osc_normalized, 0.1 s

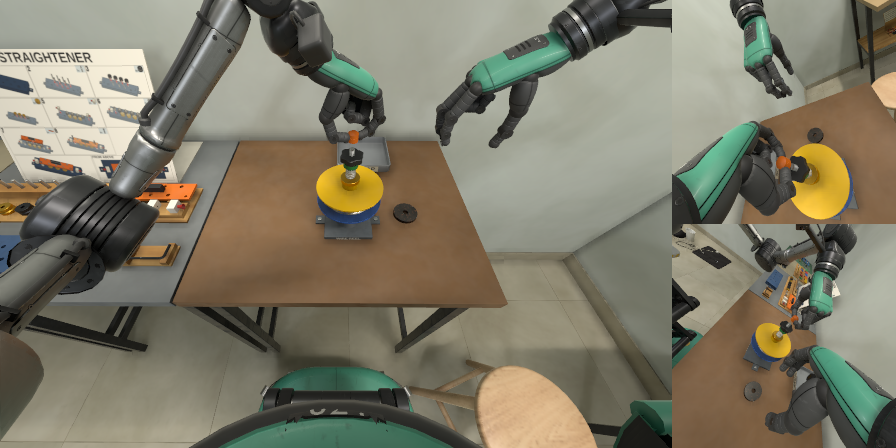R 482 -219 1047, -1 0 -100, 17 99 0, 63, tips 15 8 125, 24 85 125, 7 85 125, -10 40 66, -21 39 59. L 490 -27 1035, 0 0 -100, -40 92 0, 5, tips 17 -33 106, 19 -60 108, 7 -45 62, -10 -43 56, -22 -42 50. Base. Head 0 45. Camera 143 0 1267, 60 0 -80, 0 -100 0

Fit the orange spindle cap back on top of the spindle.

[0.000, 0.000, 0.000, 0.000, 0.000, 0.000, -0.31, 0.000, 0.000, 0.000, 0.000, 0.000, 0.000, 0.000, 0.000, 0.000, 0.000, 0.000, 0.000, 0.000, 0.000, 0.000, -0.001, 0.000, -0.024, 0.000, 0.000, 0.000, 1.00, 0.000, 0.000, 0.000, 0.000, 0.000, 0.000, 0.000, 0.000, 0.000, 0.000, 0.000, 0.000, 0.000, 0.000, 0.000, 0.000, 0.000, 0.000, 0.000, 0.000]
